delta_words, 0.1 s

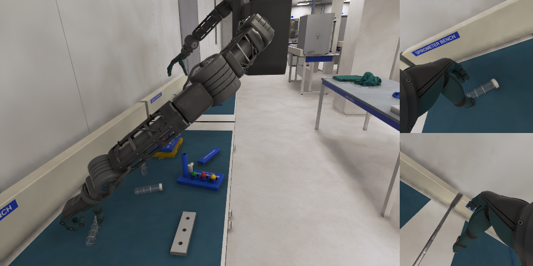R -161 227 1604, 0 100 0, -99 0 17, 96, tips 15 -12 123, 21 106 124, 4 106 125, -13 107 122. L -354 489 533, -1 99 17, 100 0 9, 52, tips 15 -13 125, 24 -80 125, 6 -80 125, -10 -40 66. Base. Camera 555, -2 38 92, 100 5 0

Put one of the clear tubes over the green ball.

R right 0 L right 0 close 8t500495499i500502500m500503500r500500499 B500500500
